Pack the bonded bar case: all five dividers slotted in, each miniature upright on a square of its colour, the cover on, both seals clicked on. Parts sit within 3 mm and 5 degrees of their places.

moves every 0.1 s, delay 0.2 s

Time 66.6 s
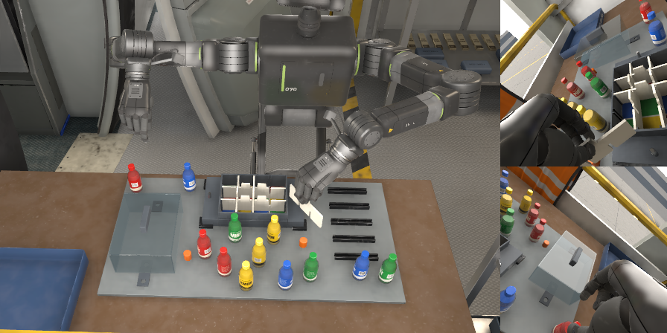C546 R432717487500600494497494400020t515523625i515571625m506544575r490540566l478539560e405714573 L532737452490599495591512539000t515460624i522445625m503446624r490460566l478461559e629695497

L477497519503520497500
L477497519503520498500
L477497519503520499500e470505491
L478497518503520498500
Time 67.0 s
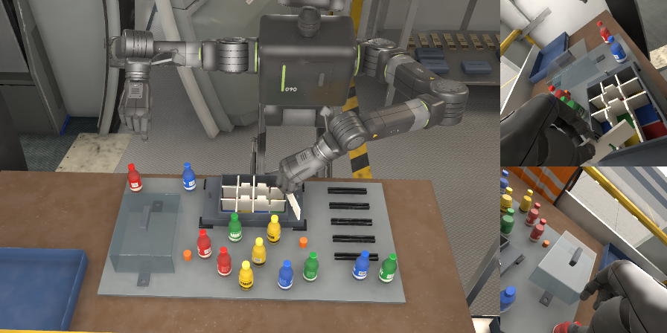C546 R432717487500600494497494400020t515523625i515571625m506544575r490540566l478539560e405714573 L523736459493600501599507512000t515460624i522445625m503446624r490460566l478461559e618699493

L482497515502517498500
L486498512502512499500
L492498507501507500500
hold
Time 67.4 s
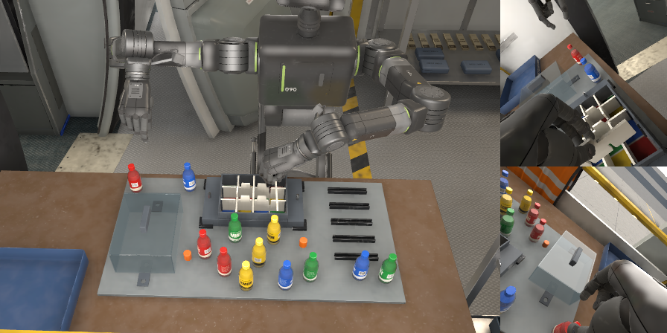C546 R432717487500600494497494400020t515523625i515571625m506544575r490540566l478539560e405714573 L514736466497600506599504487000t515460624i522445625m503446624r490460566l478461559e608700490

L501499501500501500500
hold
hold
L501498501501498502500
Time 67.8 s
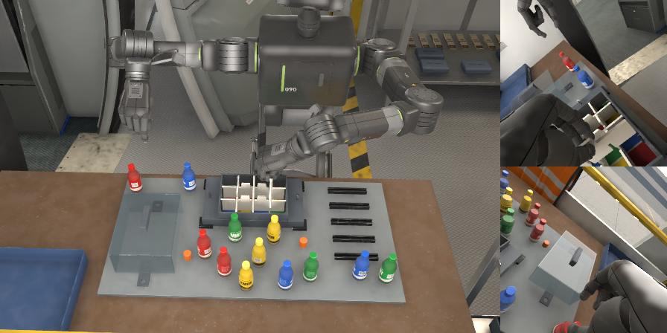C546 R433717487500600494497494400020t515523625i515571625m506544575r490540566l478539560e405714573 L513736467497600508598504483000t515460624i522445625m503446624r490460566l478461559e606701490

L502498501503497504500
L503498501504497505500
L504499501504497505500
L502502501
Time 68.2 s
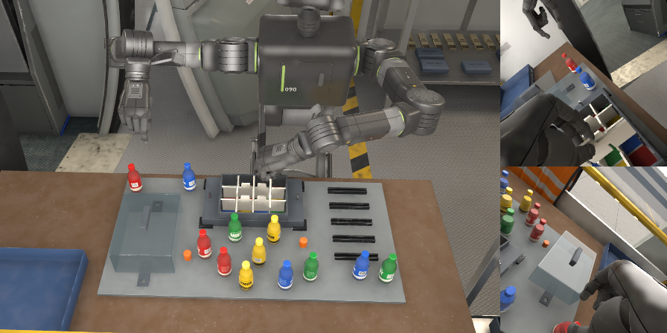C546 R433717487500600494497494400020t515523625i515571625m506544575r490540566l478539560e405714573 L513735467493599511599509486000t515460624i522445625m503446624r490460566l478461559e608703490

L501506502
L501505502
L501502501
hold
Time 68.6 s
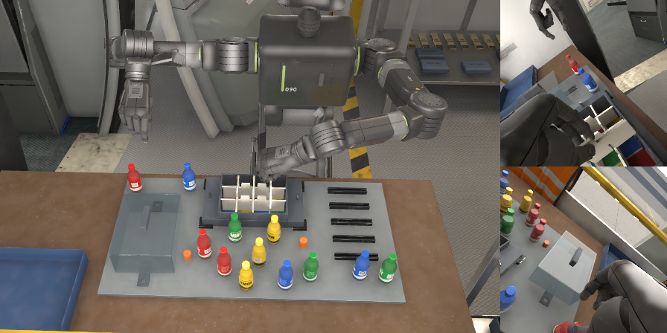C546 R433717487500600494497494400020t515523625i515571625m506544575r490540566l478539560e405714573 L513737467490599513599511488000t515460624i522445625m503446624r490460566l478461559e610705490

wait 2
L501503501
L500506501499499500500
L500508501
L501505500
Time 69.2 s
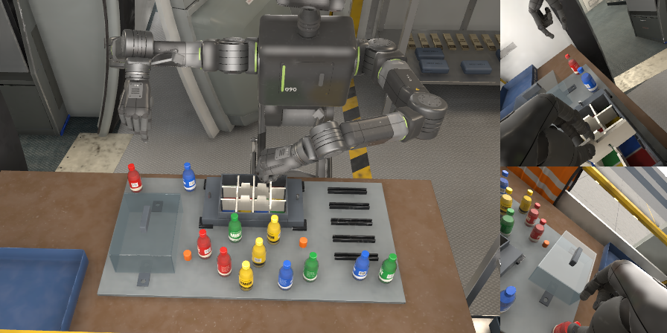C546 R433717487500600494497494400020t515523625i515571625m506544575r490540566l478539560e405714573 L513738467490599512599511488000t515460624i522445625m503446624r490460566l478461559e610706490

L501504499
L501502499
L501502500499500500500e500497501
L501501502497500501500
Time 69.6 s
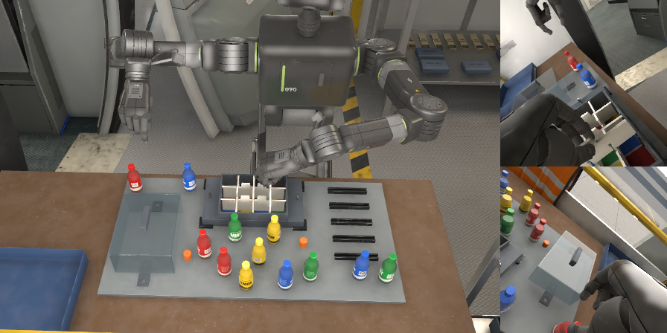C546 R433717487500600494497494400020t515523625i515571625m506544575r490540566l478539560e405714573 L513741467490599512599511489000t515460624i522445625m503446624r490460566l478461559e610707489

L501501503496500501500
L501503504496500500500
L501503503496500500500
L501502504496500500500
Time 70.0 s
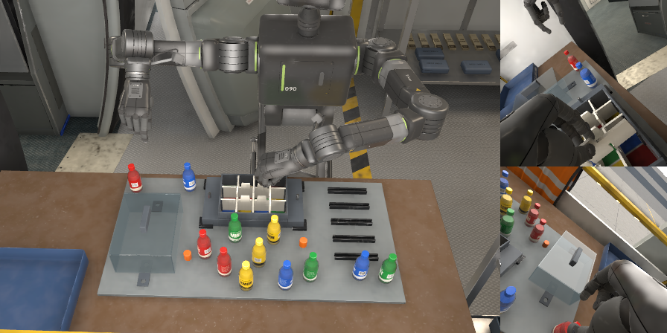C546 R433717487500600494497494400020t515523625i515571625m506544575r490540566l478539560e405713573 L513742467489599508599511488000t515460624i522445625m503446624r490460566l478461559e611706490

hold
L501499503
hold
hold
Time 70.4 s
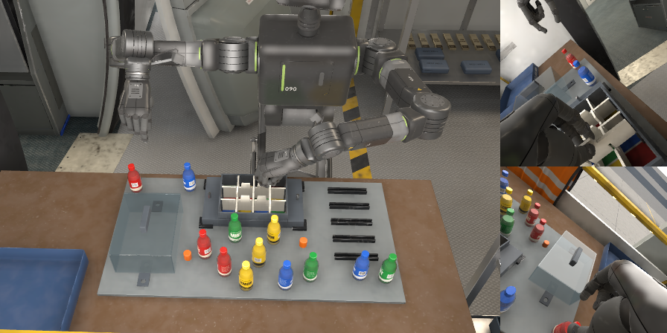C546 R433717487500600494497494400020t515523625i515571625m506544575r490540566l478539560e405713573 L513743468490599504599511488000t515460624i522445625m503446624r490460566l478461559e612705490

hold
L502503501
L502508501
L501515501
L500518501
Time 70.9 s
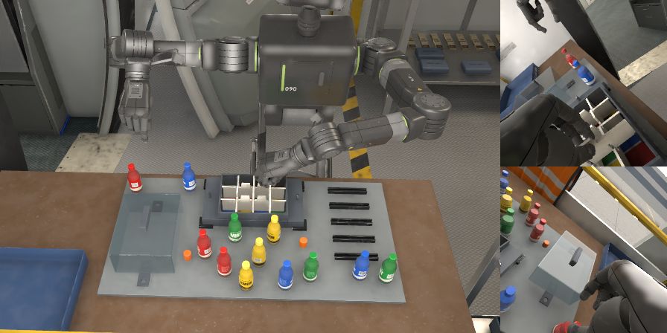C546 R433717487500600494497494400020t515523625i515571625m506544575r490540566l478539560e405713573 L513744468490599504599511488000t515460624i522445625m503446624r490460566l478461559e613706490

L501518501
L501515501
L501508501
L501502501
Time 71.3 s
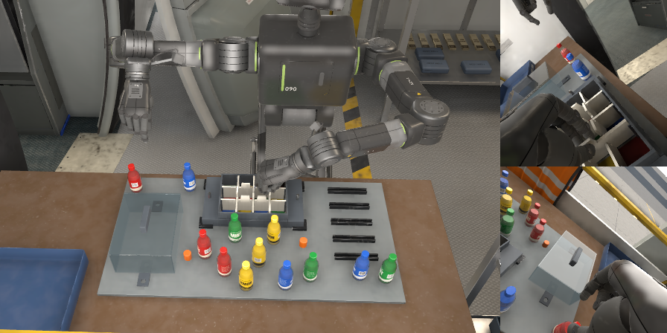C546 R433717487500600494497494400020t515523625i515571625m506544575r490540566l478539560e405713573 L513752468490599504599511488000t515460624i522445625m503446624r490460566l478461559e613710490

hold
hold
L501499501500501500500t499499499i499502499m500501499
Lt500501500i500501500m500501500
Li500499500m500499500
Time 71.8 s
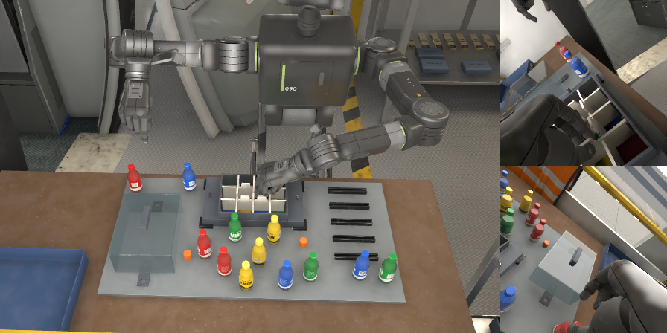C546 R433717487500600494497494400020t515523625i515571625m506544575r490540566l478539560e405713573 L513752468490599504599511488000t515461624i522445625m503446624r490460566l478461559e613711490

L501498501500499500500t500501500i500498500m500498500
L501497501t500501500i500497500m500497500
L501496501t500502500i500497500m499497500
L501491501t500509500i501492500m500491501e499493500
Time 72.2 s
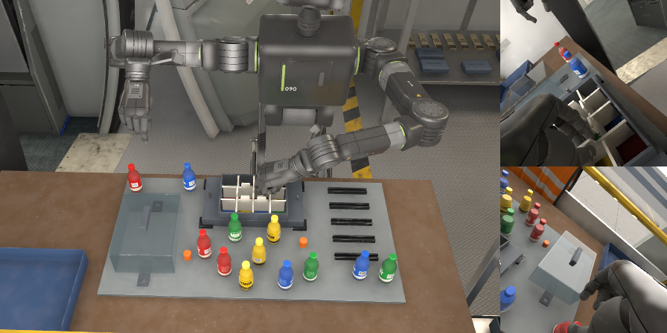C546 R433717487500600494497494400020t515523625i515571625m506544575r490540566l478539560e405713573 L513752468490599504599511488004t515463625i522443625m503445624r490460566l478461559e613711490

L500485500t500514500i501487500m501485501e497490500
L497473496m502488501e492486500
L493464491i501493500m503493500e485483500
L488462484
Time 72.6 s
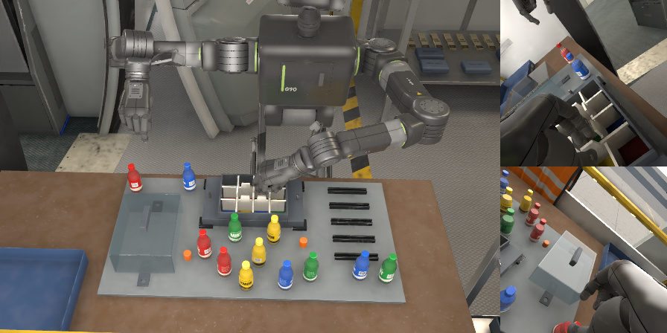C546 R433717487500600495497495400020t515523625i515571625m506544575r490540566l478539560e405714573 L513748468490599504599511488025t515473625i523433625m504433625r490460566l478461559e612707490

L483468480
L484478481
L489487487
L496494493
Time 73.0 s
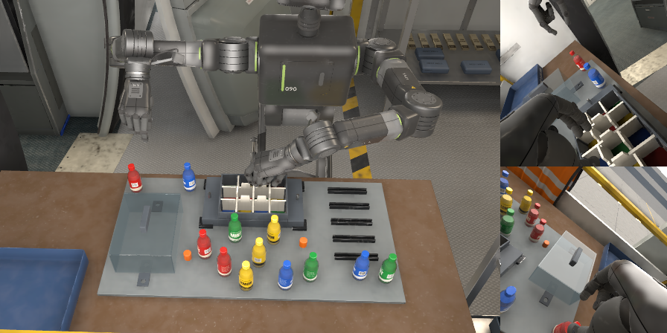C546 R432717487500600494497494400020t515523625i515571625m506544575r490540566l478539560e405713573 L506734460490599505599511488034t515477625i524429625m506429625r490460566l478461559e601702489

hold
hold
hold
hold
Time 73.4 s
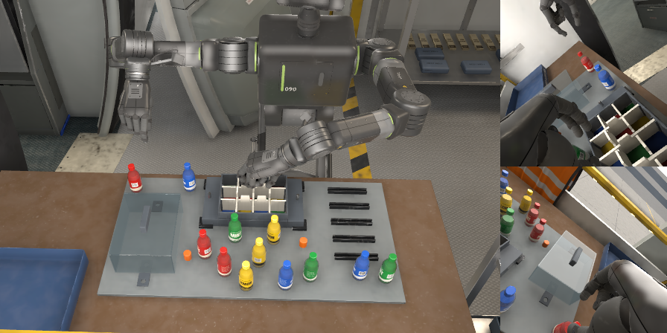C546 R433717487500600494497494400020t515523625i515571625m506544575r490540566l478539560e405713573 L505733458490599504599511488034t515477625i524429625m506429625r490460566l478461559e599702489

Lt500501500i500498501
Lt500509501i499490502m499508496
Lt500521501i496478501m499519479
Lt500529499i494472498m500526461
Lt500526497i494477496m500516460
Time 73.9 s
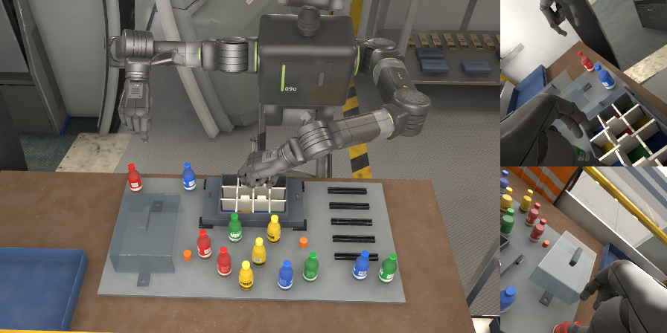C546 R433717487500600494497494400020t515523625i515571625m506544575r490540566l478539560e405713573 L505733458490599504599511488043t515486626i522417627m506439618r490460566l478461559e599702489

Li495487497m501507472
Lm501502490
Lm501501495
hold
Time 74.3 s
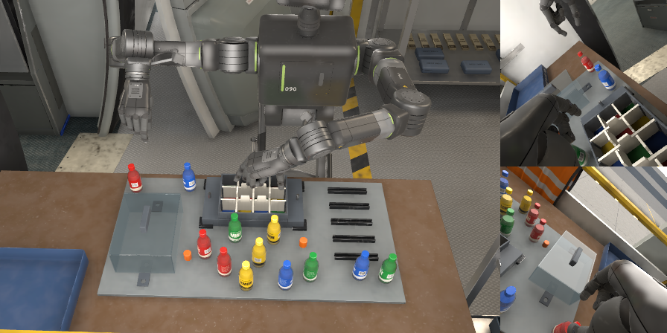C546 R433717487500600494497494400020t515523625i515571625m506544575r490540566l478539560e405713573 L505733458490599504599511488072t515512623i515394624m506456577r490460566l478461559e599702489

hold
L500499500499498500500t500489502i500505502
L498499497499496500500t500483502i500511502
L496500495500494500500t500484501i500512501
L494501493500493500500t500489500i500513500
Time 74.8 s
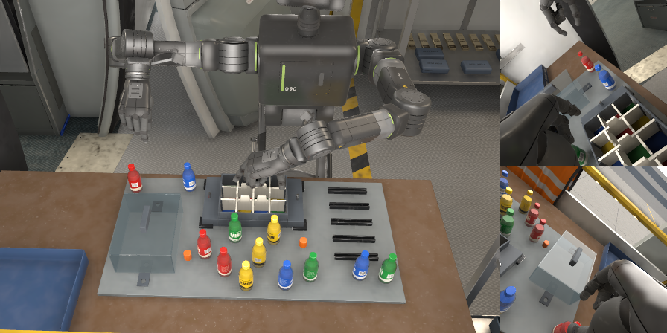C546 R433717487500600494497494400020t515523625i515571625m506544575r490540566l478539560e405713573 L505733458490599504599511489065t515507624i515397625m507456575r490460566l478461559e599702489

L492502491500490499500t500490500i500511500
L492501490499489499500t500487500i500512500
L491501489499488499500t500486500i500512500
L490502488499487499500i500512500e488492502
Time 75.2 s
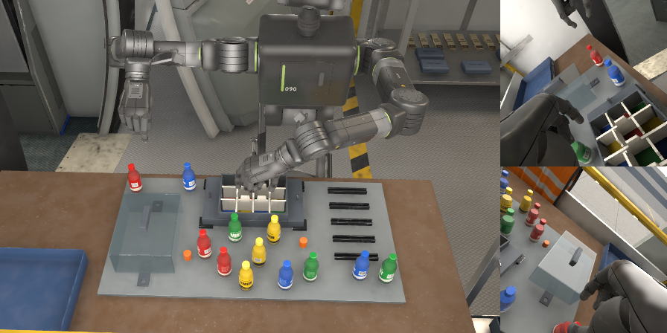C546 R432717487500600494497494400020t515523625i515571625m506544575r490540566l478539560e405713573 L501734454490600502600510502037t515488625i515416626m507456575r490460566l478461559e596700490

L489503487500486499500t500501500i500502500e485489503
L490502487500487499500t500497499i500506499m500500498r500500499l501500499e485491503
L490501488499487499500t500498500i500504500m499500500r500501500l501500500e484495502
L490502488499487498500t500496500r500501500e484495504
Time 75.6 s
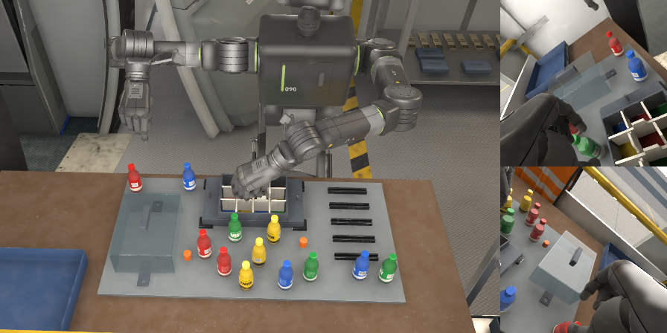C546 R432717487500600494497494400020t515523625i515571625m506544575r490540566l478539560e405713573 L497735448492600501598508520025t515481625i515425625m507456574r490460566l479461559e591697491

L490501488499487499500t500498500m500500501r500500501e483494504
L491502489499488499500t501492498i501508498m500500498r500499498l500500499e483498503
L492501490499489499500t500498500i500503500m500499500r500499500l499500500e484503502
L493501492500491499500t500501500i500499500m500500501l500500501e486504503
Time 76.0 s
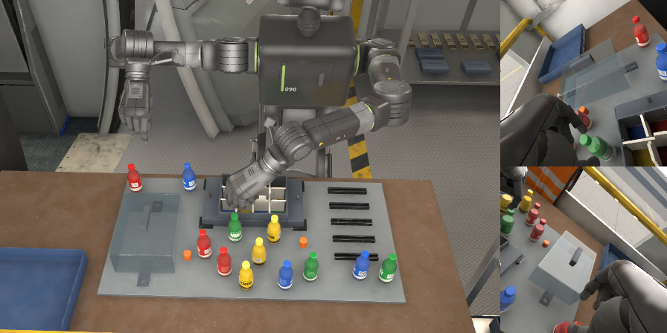C546 R432717487500600494497494400020t515523625i515571625m506544575r490540566l478539560e405713573 L493737444494600499594506535019t515477624i515429625m506457574r490460566l479461559e585696492

L495501494500493500500i499497501r500500501l500500501e487503501
L497500496499495500500
L499500498499497500500
hold
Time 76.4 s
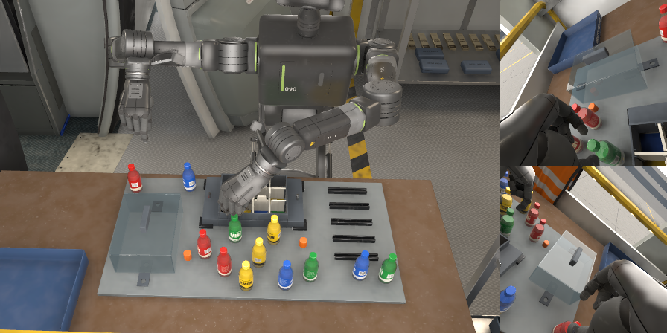C546 R432717487500600494497494400020t515523625i515571625m506544575r490540566l478539560e405713573 L490737440495600498589506545018t515476624i515430625m506457574r490460566l479461560e581697492

hold
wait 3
L502498502
hold
hold
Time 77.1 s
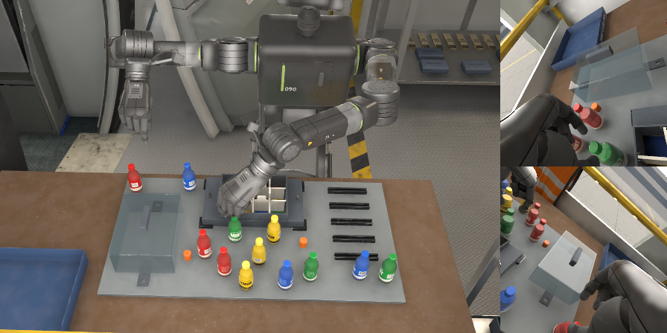C546 R433717487500600494497494400020t515523625i515571625m506544575r490540566l478539560e405713573 L490738440495600497588506547018t515476624i515430626m506457575r490460566l478461560e581696492

L501499501
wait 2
L501505502
L500512503500500499500
L501517502e499515497
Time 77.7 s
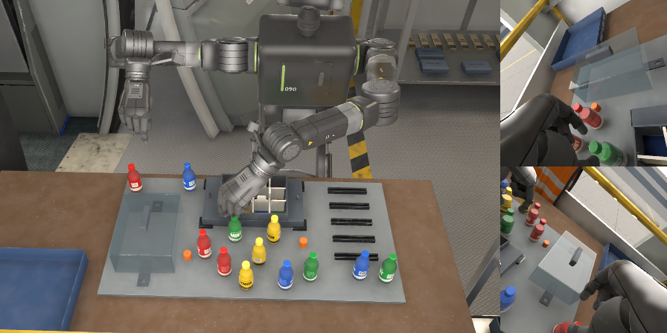C546 R433717487500600494497494400020t515523625i515571625m506544575r490540566l478539560e405713573 L490739440495600497588506547018t515476624i515430626m506457575r490460566l478461560e581697492

L500515502
L501510501
hold
hold
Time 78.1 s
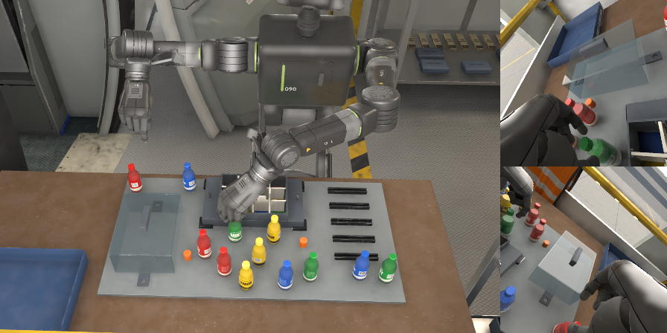C546 R433717487500600494497494400020t515523625i515571625m506544575r490540566l478539560e405713573 L490744440496600498588505547018t515476624i515430626m506457575r490460566l478461560e581701491

hold
Lt500496500i500506500
hold
Li500506500
Lt500497501i501506500
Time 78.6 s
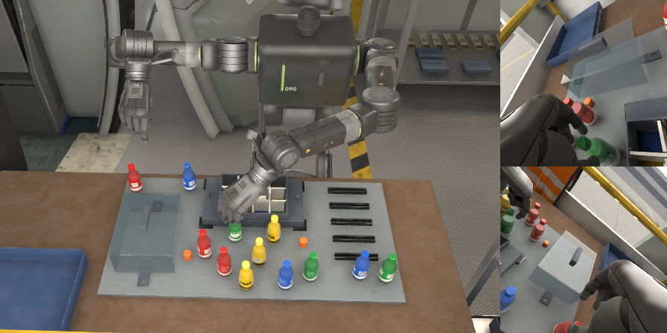C546 R433717487500600494497494400020t515523625i515571625m506544575r490540566l478539560e405713573 L490744440496600497588505547015t515475624i515432626m506457575r490460566l478461560e581701491

Lt500497500i501506500
Lt500496500i501506500
Lt500495500i500506500
Li500506500
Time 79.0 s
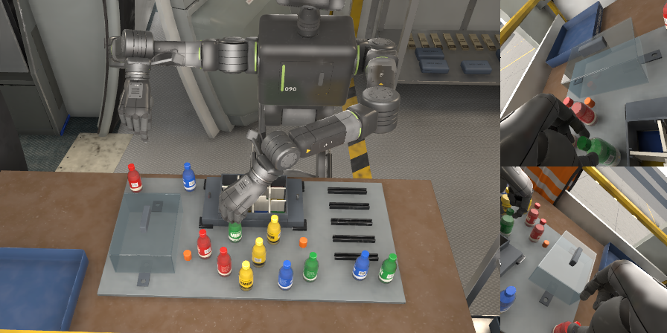C546 R433717487500600494497494400020t515523625i515571625m506544575r490540566l478539560e405713573 L490744440496600497588505547007t515470624i516440626m506457575r490460566l478461560e581701491

Lt500498499i500504498
Lt500493498i501508497m500500498r500500498l501500498
Lt501488496i502512495m500500497r500500497l501500497
Lt501486495i502513495m500500497
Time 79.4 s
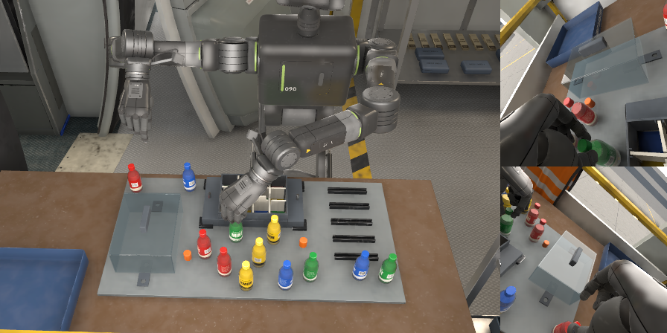C546 R433717487500600494497494400020t515523625i515571625m506544575r490540566l478539560e405713573 L490744440496600497588505547005t515470625i516443626m506457575r490460566l478461560e581701491

L501494501t501486496i503514495m500500497r500500497l501500497
L501488501m500500497r500500497
L501475503i502514495m500500497l501500498
L501463507m500500497r500500497l500500498
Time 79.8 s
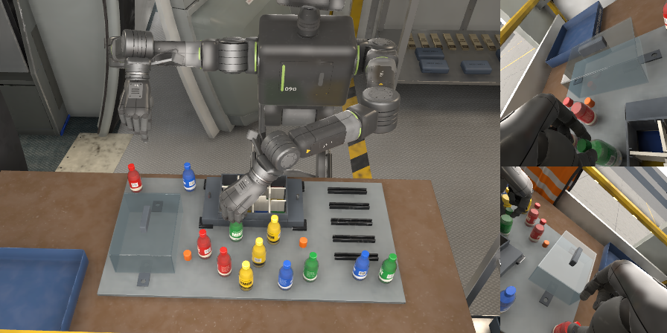C546 R433717487500600494497495400020t515523625i515571625m506544575r490540566l478539560e405713573 L490744440496600497588505547003t516468624i517444626m506456571r490460562l479461556e581701491

L500453515
L499453524m500500497r500499497l500500498
Re500501501 L497460535e507471508
L496471544m500500497r500499498l500499498e509472508
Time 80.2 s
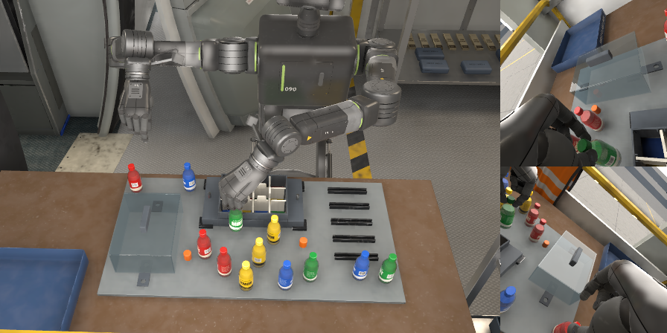C546 R433717487500600494497494400020t515523625i515571625m506544575r490540566l478539560e405713573 L489728445496600497588505547003t516468624i516444626m506456567r490460559l479461553e582693493

L496482551e512474508
L496491554e510479507
L496498553m500499498r499499499l500499499e509482507
L495505550e505487506
